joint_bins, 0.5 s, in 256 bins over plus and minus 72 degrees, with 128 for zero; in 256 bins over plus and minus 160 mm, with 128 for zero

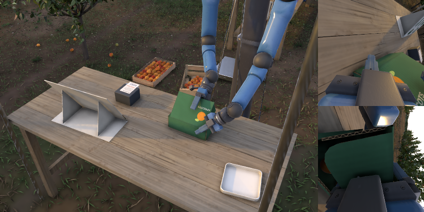R joints -33 2 83 -43 -37 -38, 574 -2 124, 86 7 -50, 50 4 87, 93. L joints -1 26 46 53 -52 -40, 656 67 72, 43 -63 -65, -37 -77 51, 0. Torso joints 798. Base. Camera 1661 604 1120, -62 -49 -61, -60 80 -3

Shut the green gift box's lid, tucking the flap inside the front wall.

127 125 139 144 114 113 255 128 128 128 128 128 128 0 128 128 128 128
